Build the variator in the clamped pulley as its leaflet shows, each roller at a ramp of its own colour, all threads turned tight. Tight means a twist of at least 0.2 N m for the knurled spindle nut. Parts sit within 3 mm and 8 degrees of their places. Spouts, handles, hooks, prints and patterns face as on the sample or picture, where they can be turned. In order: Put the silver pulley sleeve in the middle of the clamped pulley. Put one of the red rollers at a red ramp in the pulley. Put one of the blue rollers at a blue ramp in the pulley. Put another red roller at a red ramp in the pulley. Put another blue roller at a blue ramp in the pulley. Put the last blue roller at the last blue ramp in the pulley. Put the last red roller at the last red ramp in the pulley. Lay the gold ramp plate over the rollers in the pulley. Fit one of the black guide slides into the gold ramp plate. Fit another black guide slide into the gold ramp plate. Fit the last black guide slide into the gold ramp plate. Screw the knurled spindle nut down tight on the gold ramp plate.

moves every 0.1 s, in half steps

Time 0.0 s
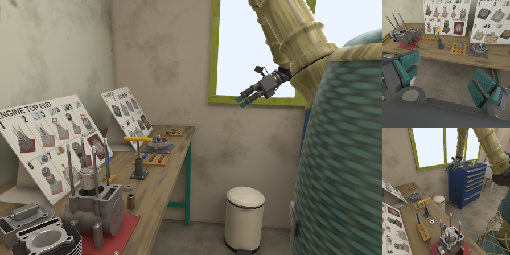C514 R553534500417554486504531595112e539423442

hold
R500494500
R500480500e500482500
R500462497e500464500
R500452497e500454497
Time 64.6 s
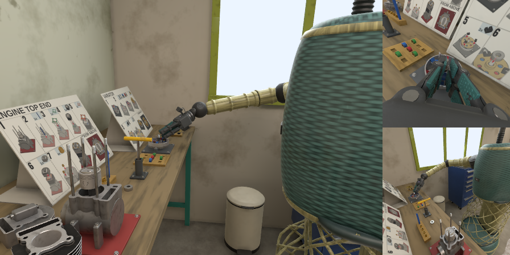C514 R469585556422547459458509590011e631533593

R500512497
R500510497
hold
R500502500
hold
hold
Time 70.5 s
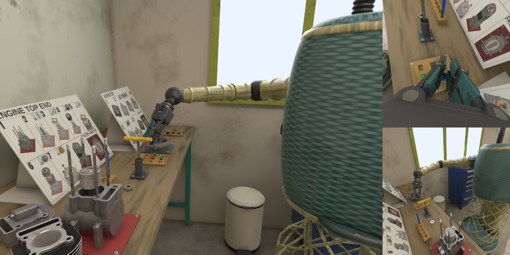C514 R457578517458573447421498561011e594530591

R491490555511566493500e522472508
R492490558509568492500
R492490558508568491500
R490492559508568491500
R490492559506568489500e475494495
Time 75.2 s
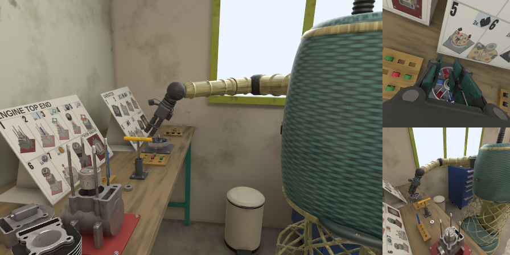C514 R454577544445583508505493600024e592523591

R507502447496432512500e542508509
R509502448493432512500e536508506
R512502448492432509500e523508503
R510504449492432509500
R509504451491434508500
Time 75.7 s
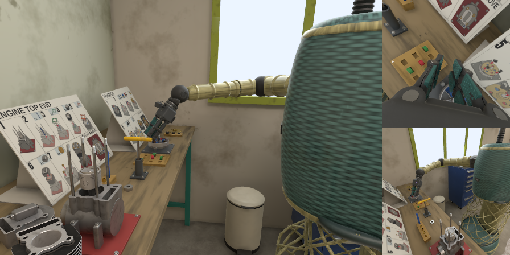C514 R456578529445577468445496583024e599525592

R510502454489434507500
R509502451488432506500e474534491
R509504451486432504500e457542486
R508506452487434503500e447538483
R507506457489440501500e440534479
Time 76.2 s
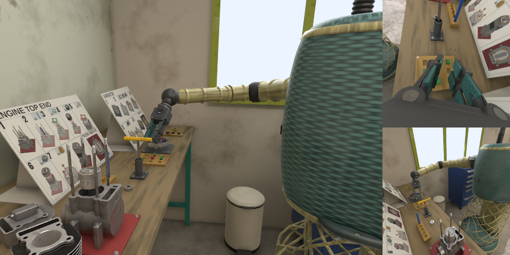C514 R459579517473570434407499537024e591533590

R505514463490448500500
R504524473493462499500
R502532481496476499500
R502530488497486500500
R501522496
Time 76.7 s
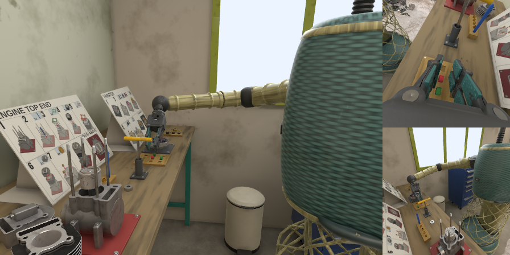C514 R460586512492567426401500511024e580540585

R500512500
hold
R500500497
hold
hold
hold
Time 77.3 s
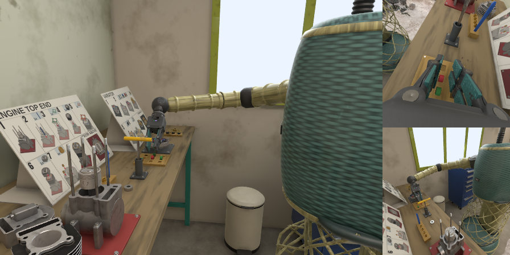C514 R460587512492567426401500511024e580540585

R500504500
R501508498
R501516498
R500522497
R500522497
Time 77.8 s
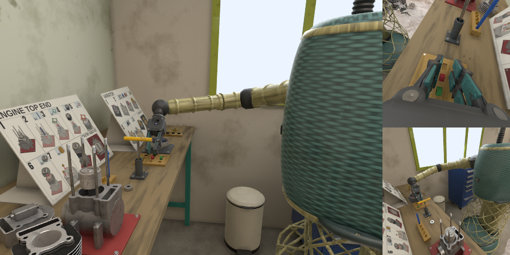C514 R460590512492567426401500511024e580542585

R501518498
R500510500
R500504500500500500484
hold
hold
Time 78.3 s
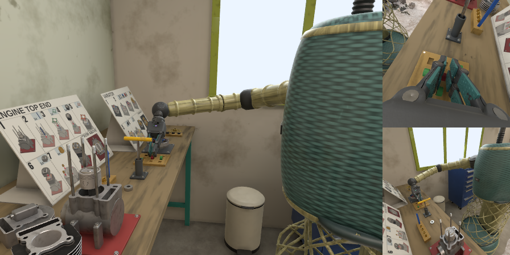C514 R460593512492567426401500511011e580543585

hold
hold
R500490497501500498497
R500478500
R500464503502502501500
R502456504499508502500
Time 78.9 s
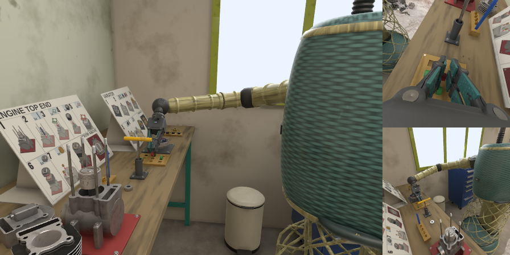C514 R460587512491567427401500513011e580540585

R502460510496520502500
R504474521496532502500
R506484531497546503500
R508490535496558505500
R508494538495564506500e596486522
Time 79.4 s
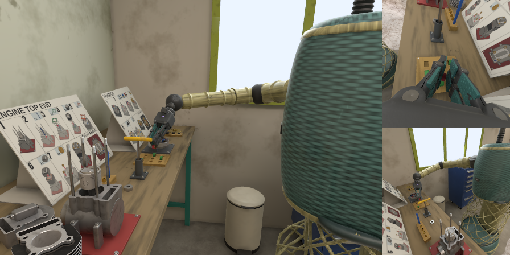C514 R461582519460564434414498550011e596535590

R508494540495566506500
R508494535496558507500
R507492529498550506500
R507496523499546504500
R505494522501542506500e533490504
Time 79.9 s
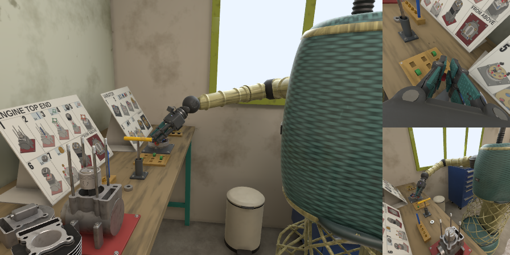C514 R463580528430560461448496586011e613529594

R506496521501538506500e530508501
R505496522499538504500e523522498
R507498523499542504500e521532496
R505496525501546506500
R505494525502548507500
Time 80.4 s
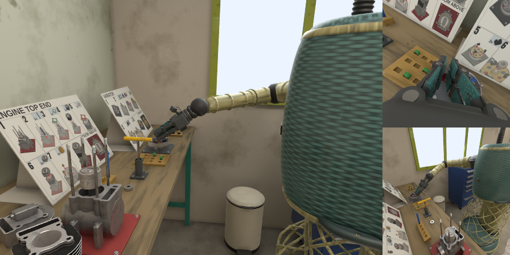C514 R465579534417555491485495599011e619534593

R504494529502554507500
R506494533505562507500e473550488
R507494536506568508500
R506496533506566508500
R506502528506558505500
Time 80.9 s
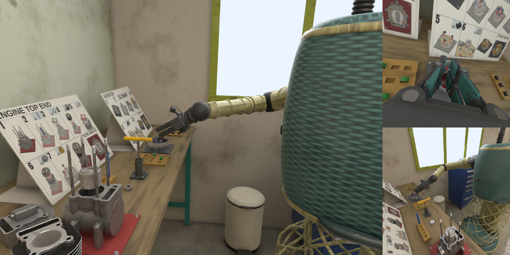C514 R467577543422549539540492591011e612546590

R504512524506548502500
R503516515504534501500
R501514508503520500500
R500510503503510500500
hold
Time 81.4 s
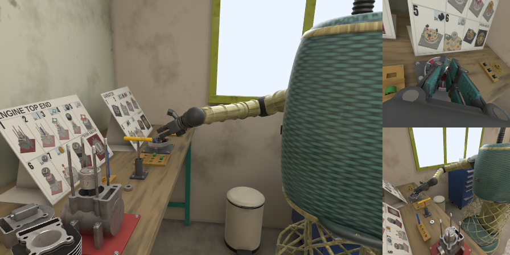C514 R467580547432547556559491580011e602552587

hold
R500500500
Re503510497
hold
hold
